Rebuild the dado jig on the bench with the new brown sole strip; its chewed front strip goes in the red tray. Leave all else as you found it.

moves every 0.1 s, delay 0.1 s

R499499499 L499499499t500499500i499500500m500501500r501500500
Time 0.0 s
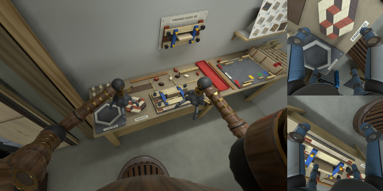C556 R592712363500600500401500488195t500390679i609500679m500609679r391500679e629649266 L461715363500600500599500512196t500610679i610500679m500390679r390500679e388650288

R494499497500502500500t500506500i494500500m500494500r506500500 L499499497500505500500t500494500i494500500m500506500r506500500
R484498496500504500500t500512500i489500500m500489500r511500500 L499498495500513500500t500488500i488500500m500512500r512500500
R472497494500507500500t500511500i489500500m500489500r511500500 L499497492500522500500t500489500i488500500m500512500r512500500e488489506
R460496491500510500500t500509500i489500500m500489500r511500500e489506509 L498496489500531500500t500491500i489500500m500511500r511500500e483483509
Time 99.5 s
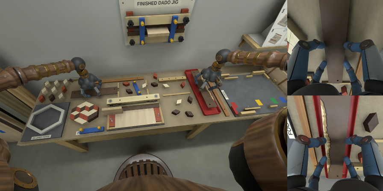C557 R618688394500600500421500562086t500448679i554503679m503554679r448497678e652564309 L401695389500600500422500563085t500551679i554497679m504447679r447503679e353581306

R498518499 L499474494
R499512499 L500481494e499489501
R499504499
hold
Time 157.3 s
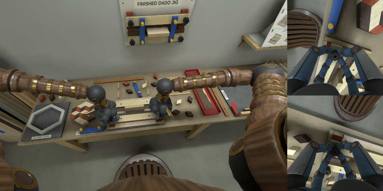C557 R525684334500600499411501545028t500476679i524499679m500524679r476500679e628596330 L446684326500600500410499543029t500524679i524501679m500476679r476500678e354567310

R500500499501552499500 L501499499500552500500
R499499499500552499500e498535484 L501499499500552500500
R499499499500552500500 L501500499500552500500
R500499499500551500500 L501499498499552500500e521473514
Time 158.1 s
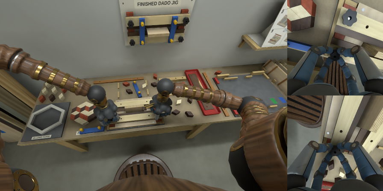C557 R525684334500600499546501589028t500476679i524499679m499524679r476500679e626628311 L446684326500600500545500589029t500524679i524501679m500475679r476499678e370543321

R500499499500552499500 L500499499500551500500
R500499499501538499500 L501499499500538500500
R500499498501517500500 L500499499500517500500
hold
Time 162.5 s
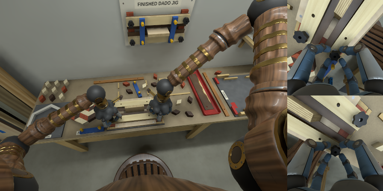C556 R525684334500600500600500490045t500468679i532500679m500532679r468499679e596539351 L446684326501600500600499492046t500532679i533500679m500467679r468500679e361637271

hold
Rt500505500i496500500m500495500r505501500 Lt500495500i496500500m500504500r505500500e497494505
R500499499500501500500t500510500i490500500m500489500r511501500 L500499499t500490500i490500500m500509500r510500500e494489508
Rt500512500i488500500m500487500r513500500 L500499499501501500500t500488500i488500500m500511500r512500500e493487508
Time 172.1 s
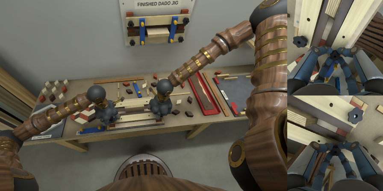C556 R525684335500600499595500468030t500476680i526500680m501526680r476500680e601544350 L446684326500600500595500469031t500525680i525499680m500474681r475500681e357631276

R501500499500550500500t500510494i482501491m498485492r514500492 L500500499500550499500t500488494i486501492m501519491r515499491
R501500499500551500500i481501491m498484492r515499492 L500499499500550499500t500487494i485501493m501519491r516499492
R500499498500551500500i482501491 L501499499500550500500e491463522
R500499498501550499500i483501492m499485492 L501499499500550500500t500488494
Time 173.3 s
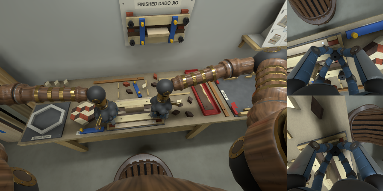C557 R525685334500600499413500451028t500476679i525499679m501525678r477500679e623580338 L446684326500600500414500449028t500524680i524500679m499476680r476501679e349585300

R499499498500532500500 L501499499500532500500
R499499498500528500500i483503491m499487493 L501499499500528500500
R499499498500527500500 L501499499500527500500
R499499498500527500500e502515494 L501499499500527500500
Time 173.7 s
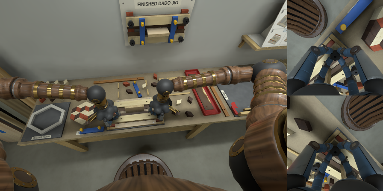C557 R525685335500600499400500499028t500476679i525499679m502524678r477500679e626590333 L446684326500600500400500497028t500524680i524500679m499476680r476501679e351578304

R499499498500527500500i483504492m498487494r514498493 L501499498500527500500
R499499498500527500500 L501499498500527500500i486502493r516496492
R499499498500526500500 L501499499500526500500
R499499498500520500500t500511494i483506491m496486493r514496492 L501499499500520500500
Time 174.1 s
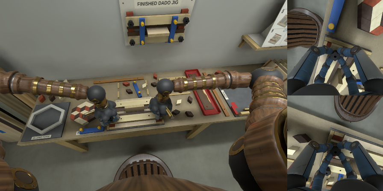C557 R525684334500600499408501539028t500476679i525498680m503525678r477501679e628597330 L446684326500600500407500537028t500524680i524500679m499476680r476501679e353571308

R499499498501513500500 L501499499500513500500e503491505
R498499498501510500500i483507491m494486493r514494492 L501499499500510499500
R498499498500509500500 L501499498500509499500i486504493m504517491
R499499498500509500500i484508492r514493493 L501499498500509500500
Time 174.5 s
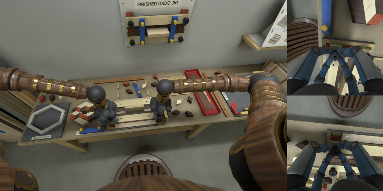C557 R525685334500600499417501556028t500477679i524498679m503525678r477501679e628602327 L446684326500600500417500555028t500524680i524499679m499476680r476501679e354567310

R499499499500509500500 L501499499500509500500
R499499499500510501500 L501499499500509500500
R500499499500497500500 L500499499500497500500
Ri484509492m494486493r515493493
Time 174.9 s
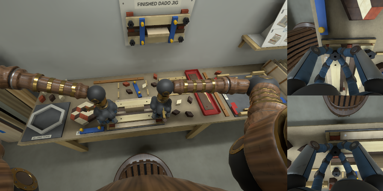C557 R525685334500600499424501566028t500477678i524498679m502525678r477501679e629605325 L446684326500600500423500564028t500524680i524500679m499476680r476501679e355565311

hold
hold
hold
R499499499501501500500
R499499498501503500500 L501499499500501500500
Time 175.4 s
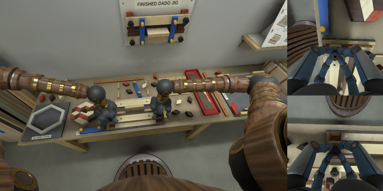C557 R525685334501600499420501560028t500477678i524499679m501525678r476500679e628604326 L446684326500600500420500560028t500524680i524500679m500476680r476500679e355566310

R499499499501511501500 L501499499500510500500
R499499499500520501500t501510495i484508492m495486493r515493492 L501499499500519500500
R499499499500525500500 L501499499500524500500
R499500499500526500500 L501499499500525499500t499487494r515495492
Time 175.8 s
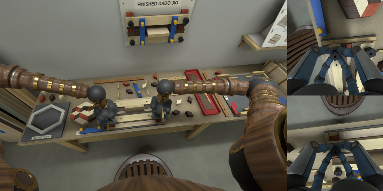C557 R525685334500600500433500574028t500477678i524499679m502525678r476501679e629607324 L446684326500600500432500573028t500524680i524500679m499476680r476502679e356564311

R499500499500526500500 L501499499500525499500e508486507
R498499499500526500500t501510495i484510492m492486493r515491492e497516492 L501499498500525500500
R498499499501526500500 L501499498500525500500t499487494i486506493m506517492r516493492
R499500499501524500500m490486493 L501499499500524500500
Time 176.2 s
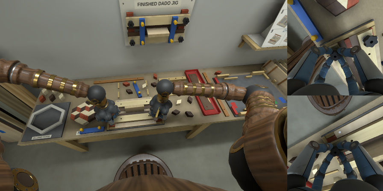C557 R525685334500600499464501593028t500476679i523497679m504524678r476504679e628614320 L446685326500600500462500593028t500524680i524498679m498476680r476503679e359558314

R500500499500516500500 L501499499500516500500
Rt501511494i487513493m487487493 Lt499487494i486508493m507517491
hold
Lt499488494i486509493m509517491r516491492
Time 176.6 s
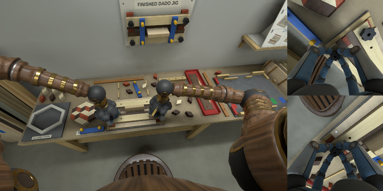C556 R525685334501600500480500598028t500477678i522495679m505524678r475506679e627619318 L446685326500600500479500598028t500524680i524498679m497476680r476502679e361555316

Rt501508496i490504495m496490495r513495494 Lt499491495i489507494m504513493r512496494
Rt500503499i497503499m497497499r505496499 Lt500497498i496502498m502505498r504498498
Rt500499500i501500500m500501500r499499500 Lt500501500i501500500m500499500r499500500
Rt500499500i501501500m498502500 Lt500501500i501500500r499499500
Rt500498500i502501500m498502500r498498500 Lt500501500i502501500m501498500r498499500
Rt500498500i502502500m498502500r497498500 Lt500502500i502501500m501497500r498499500
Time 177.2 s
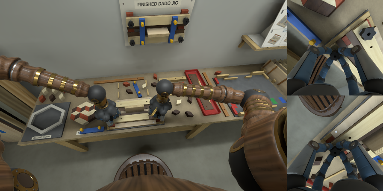C556 R525685334500600500481500598031t500475679i524493679m506526678r473507679e627619318 L446685326500600500479500598032t500526680i526497679m497474680r475503679e361555316

Rt500494500i507503500m498506500r494498500 Lt500505500i505501500m501494500r495499500
R500499499t500489500i514505500m496512500r489496500 Lt500511498i512502499m502490499r490498499
Rt500488500i514504500m496512501r489496500 Lt500513499i514502500m502488499r487498500
R500499499i510503500r492496500 Lt500509499i509502500
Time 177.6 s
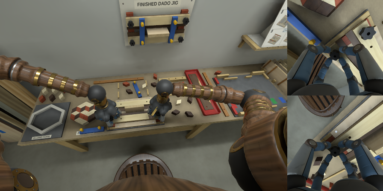C556 R525685334500600500482500598047t500466679i533497679m503534678r466504679e627619317 L446685326500600500480500598047t500534679i533499679m498468679r468501678e361555316

hold
Rm499502500
R500498499m499501500 L500499498
R500489499i500501500 L500493498
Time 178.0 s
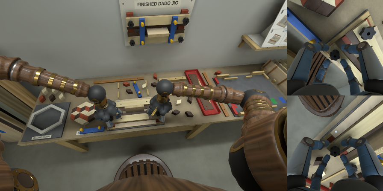C556 R525685334500600500482500598059t500461679i540499679m501540679r460501679e627619317 L446685326500600500480500598060t500540679i540500679m499460679r460501679e361555316

R499479501 L499486499
R492476511500495500500 L495478497500498500500
R484478524500490500500e484483527 L490475494500495499500e491477486
R477487535500486500500e477481532 L481483491500491500500
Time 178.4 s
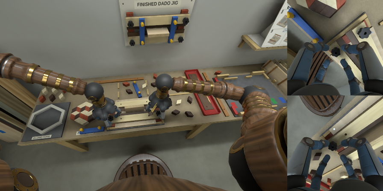C556 R522677338500600500477500597059t500461679i540500679m500540679r460501679e626616321 L444677325500600500478500598061t500540679i540500679m499460679r460501679e359550314

R473496541500484500500e472484531 L474494489500488500500
R471499544501483500500e471486529 L472499487500486500500
R471499544501482500500e470484528 L471500486500486500500
R472499543501482501500 L472500485500487500500
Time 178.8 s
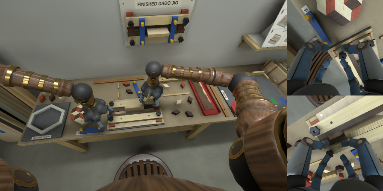C557 R511674356501600499454501589059t500461679i540500679m500540679r460501679e615609334 L434674321500600500460500592061t500540679i540500679m499460679r460501679e352544303

R473499544501482501500 L472499486500487500500
R474500544501482501500 L472499486499486500500
R474500544501482501500e465486520 L473501487499486500500
R473500544501482501500e464485519 L477505489500486500500
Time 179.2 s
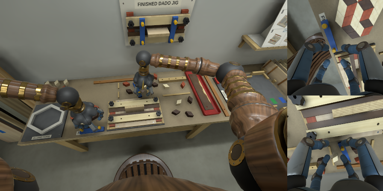C557 R499674376500600499431501572059t500461679i540500679m500540679r460501679e601603345 L421674315501600499442501581061t500540679i540500679m499460679r460501679e342543289

R474501543502483500500e463486517 L482509491500487501500
R479509536502483500500 L488514493500488501500
R485516527501483501500 L493516496500488501500
R493521514501487501500 L498515498500491500500
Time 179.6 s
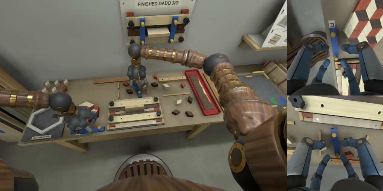C557 R489677394501600499414501552059t500461679i540500679m500540679r460501679e585597352 L414680312500600499427501568061t500540679i540500679m499460679r460501679e337546279

R499520505502491501500 L501511498500495500500
R502512500 L502505498
R503504499501499500500 L501500499500499501500
L501499499
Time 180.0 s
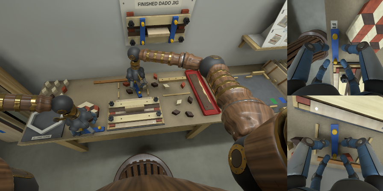C557 R487684396500600500409500541059t500461679i540500679m500540679r460501679e581600352 L413684311501600499422501563061t500540679i540500679m499460679r460501679e336553278

hold
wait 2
R502499499
L502499500
R502499499
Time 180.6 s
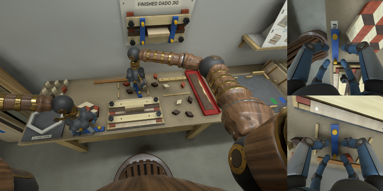C557 R487684396500600500409500541059t500461679i540500679m500540679r460501679e581600352 L413684312500600499422501563061t500540679i540500679m499460679r460501679e336553278

hold
hold
hold
R501509500 L502509498
R501520501 L503520498501499500500
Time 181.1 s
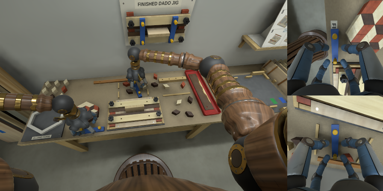C557 R487684396500600500409500541059t500461679i540500679m500540679r460501679e581600352 L413684312500600499422501563061t500540679i540500679m499460679r460501679e336553278

R501527501500501500500e492512497 L503527498
R501528500e493511497 L502528499
R501525499 L501524499500500500500
R501518498 L501517499
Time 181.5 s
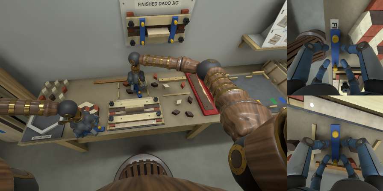C557 R487695397500600500409501542059t500461679i540500679m500540679r460501679e579605351 L414695311500600500421500562061t500540679i540500679m499460679r460501679e336564280

R501508499 L501509498
hold
hold
hold
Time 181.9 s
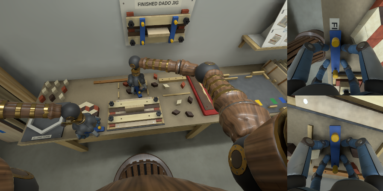C557 R487700397500600500409500542059t500461679i540500679m500540679r460501679e578607350 L414700311501600500421501562061t500540679i540500679m499460679r460501679e336568280

Rt500503500i497500500m500497500r504499500 Lt500498500i497500500m501503500r503499500
Rt500508500i492500500m500491500r509499500 Lt500492500i491500500m501509500r509499500
Rt500512500i488500500m500488500r513500500 Lt500488500i488500500m500512500r513500500
Rt500512500i488500500m500488500r512500500 Lt500488500i488500500m500512500r513500500
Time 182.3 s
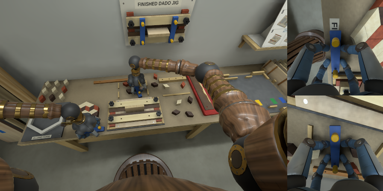C557 R487700397500600500409500542050t500466679i536500679m500535679r465500680e578607350 L414700311500600500421501562051t500536679i535500679m500465679r464500679e336568280

Rt500502498i496500498m500495497r505500497 Lt500499499i496500498m500504498r504500498
Rt500506495i489498493m499488493r511501493 L501500499t500495495i489501493m499511493r510499493
Rt500511493i482497489m498481489r518502489 Lt500490493i482502489m498518489r517498489
Rt500512494 Lt500488493i482502490m498518490r518498490
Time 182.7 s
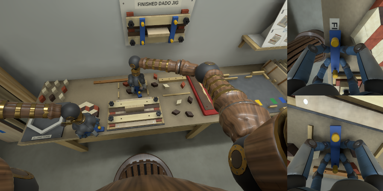C557 R487700397500600500409500542042t500469678i531502678m502530678r470498678e578607350 L414700311500600500421501562043t500532678i530498678m502470678r469502678e336568280

R502497499m496484492 L501497499t500489495i484504493m497515493r517496492
R502489499i485495493r516505492 L501490499i486506494m495513494r514494494
R501479499m495486493 L501482499i488509495m493512495r513492495
R501471499i485494493e502486505 L501475499500498500500i487510494r513491494
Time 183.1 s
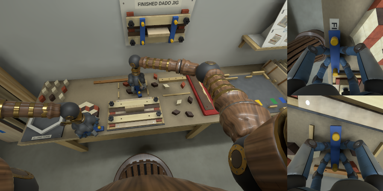C557 R488697397500600500409500542039t500470678i530503677m503529677r472497677e579607350 L414697311500600500421500562038t500530677i527495676m504473676r473504676e336567280

R501465499500501500500e502483506 L501470499500495500500i487511494m492512495
R501457499500503500500i485493493m494486493r515506493e503481506 L501464499500485500500
R503453497500504500500e505479506 L502460499500475500500t500489495i487513494m491512494r513490494
R511461485500505500500e515485501 L504460501500470500500e499483489
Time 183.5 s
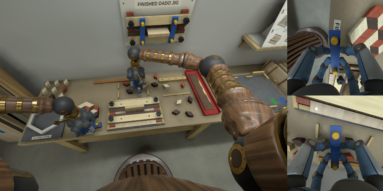C557 R488680397500600501411500545039t500470678i530502677m503529677r472497677e581600352 L414683311500600500412500548038t500531677i527496676m504473676r473504677e334557276

R520474472499505500500t500511494i485492492r515507492e526494495 L509465506499468500500i487514493m490512494r513489493
R528488463499505500500e533502490 L519478515499468500500
R531497459499505500500i485491492m493486493r515508492e536506486 L529492524500468500500i487514493m489512494r513488493
R532502457499505500500e535508484 L534499528500468500500
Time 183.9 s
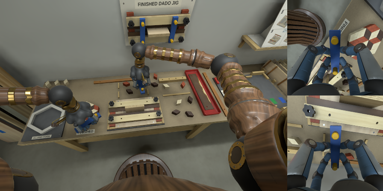C556 R496671385500600501414500551039t500470677i530502677m503529677r472497677e593595351 L419671317501600500400501502038t500531677i527496677m504473676r473504676e334553275

R532502457499505500500i485490493m492486493r515508493e535508482 L535501529500469501500m488512494r513487493
R532501456499504500500e534509480 L535501529500469501500
R532501455499504500500e533508479 L535500528500469500500m487512494r513486493
R531501456499505500500i485489493m491486493r515509493e531506479 L534500527501469500500
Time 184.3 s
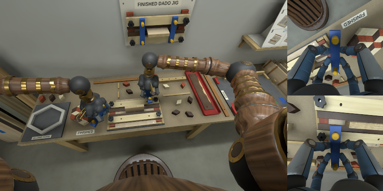C557 R509671366500600501418499557039t500470677i530502677m503529677r472498677e609599342 L434672329500600499411499455038t500531677i527496677m504473676r473503676e342566292

R529501458499505499500 L531500526501471500500
R523501467499503499500 L524500520501478500500t501489495m486512493r514486493
R516501477499502500500 L516500513500485500500
R508500487i485488492m490486493r515510492 L508499506
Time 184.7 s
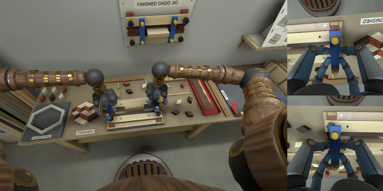C557 R520672350500600501422499562039t500470677i530502677m503529677r472498677e622601333 L446672339500600499434499425038t500530677i527496676m504473676r472503677e350575305

L502499501501498499500
hold
hold
Rm489486493r515511493
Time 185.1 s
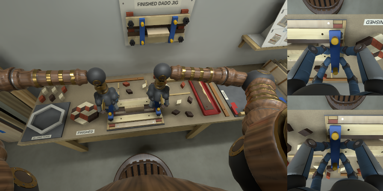C557 R522672348500600500422500563039t500470677i530501677m503529677r472498677e624602330 L447672341500600499437500422038t500530677i527496676m504473676r472503677e352576306

hold
R495500499 L506500499e506498507
R485502498 L516502501
R474505497 L525505502500501500500
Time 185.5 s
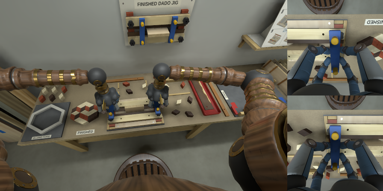C556 R520672348500600500422500563039t500470677i530501677m502529677r471498677e623602331 L449672341500600500437500422038t500530677i527496676m504473676r472503677e353576307

R467509497 L531509503
R472515497t501511495i485488493m488486493r515512492 L527515503
R486522498e486510504 L514522500
R497522498 L504522498
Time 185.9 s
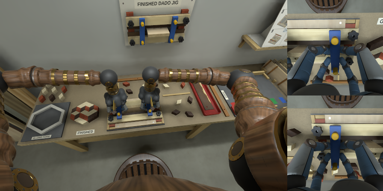C557 R508678347500600500422500563039t500470677i530501677m502529677r471498677e612607337 L460678342500600499436500423038t500530677i527496676m504473676r472503677e362581315

R501516497t501512494m487486493r515513492 L500516498t501489494r513486493
R501512498 L500512498e502506500
R500511499 L500511499e503505501
R500508500 L500508500e502503501
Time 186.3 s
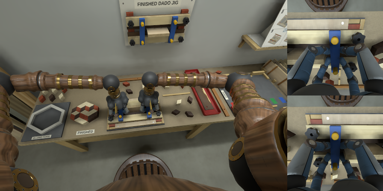C557 R508685347500600500422500563039t500470677i530502677m502529677r471498677e611610336 L461685342500600499437500423038t500530677i527496676m504473676r472503677e364586316

R500503500 Le501503500
L500500498
hold
hold
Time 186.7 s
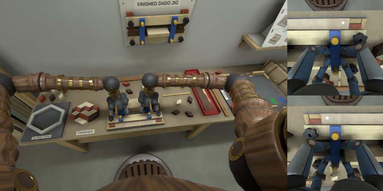C557 R508687347500600500422500563039t500470677i530502677m502529677r471498677e611611336 L460687342500600500437500423038t500530677i527496676m504473676r472503676e364587316

L500499499t501489494
R500500499 Lt501488494
Lt501488494
Lt501488494
R499500499 Lt501488494
Lt501488494
Lt501488494
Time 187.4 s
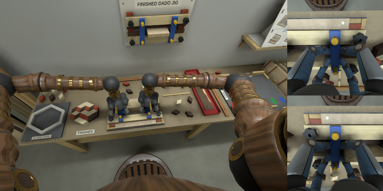C557 R507687347500600500422500563039t500470677i530502677m502529677r471498677e611611336 L460687342500600500436500423038t500530677i527496676m504473676r472503676e364587316

R500500499500500500500t501509496i489496495m496489495r511504495 Lt501491496i490506495m495510496r510495496
Rt500503499i496497499m497496499r504503499 Lt500497499i497504499m496503499r503496499
Rt500499500i501500500m500501500r499500500 Lt500501500i501500500m500499500r499500500
Rt500499500i501499500m499501500 L500500499t500501500i501501500m499499500
